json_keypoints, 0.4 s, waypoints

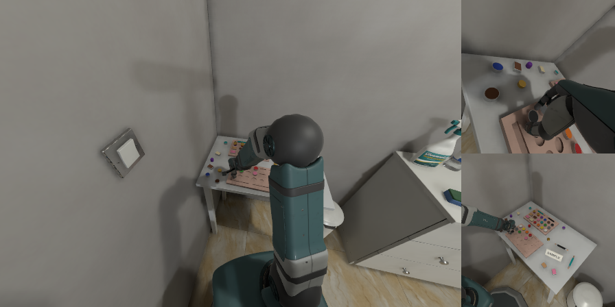R 559 63 29, 0 0 -100, 100 10 0, 18, tips 15 24 124, 16 69 125, 6 45 63. Base. Camera 22 160 687, 72 -11 -68, -15 -99 0
{"arm": {"points": [558.5, 63.5, 148.9, 540.0, 61.5, 28.9, 577.5, 65.2, 28.9], "thumb": [15.4, 24.1, 124.1], "index": [16.3, 68.9, 124.9], "middle": [6.4, 44.6, 63.5]}, "base": [0.0, 0.0, 0.000]}

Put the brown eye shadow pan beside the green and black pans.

{"arm": {"points": [558.4, 62.6, 159.0, 537.4, 60.4, 38.9, 580.0, 64.6, 39.0], "thumb": [15.5, 20.5, 124.0], "index": [15.5, 72.5, 124.9], "middle": [6.4, 43.7, 73.4]}, "base": [0.1, 0.0, 0.000]}
